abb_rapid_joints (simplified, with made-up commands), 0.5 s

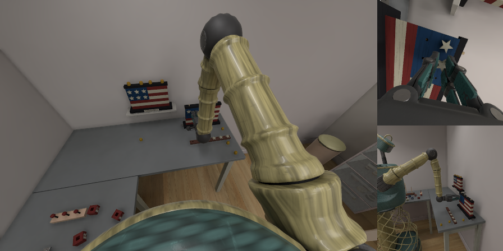R joints 121 -3 1 119 4 83 -89, 818 -204 157, 100 -2 -8, 8 0 100, 16. Torso joints 674. Base. Head -12 44. Camera 131 -17 726, 71 -15 -69, -20 -98 0
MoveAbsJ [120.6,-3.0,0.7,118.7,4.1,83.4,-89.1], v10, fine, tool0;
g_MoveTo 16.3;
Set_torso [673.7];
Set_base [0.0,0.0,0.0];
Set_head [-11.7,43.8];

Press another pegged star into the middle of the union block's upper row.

MoveAbsJ [118.9,-2.8,0.8,117.0,4.1,87.5,-89.2], v20, fine, tool0;
g_MoveTo 0.4;
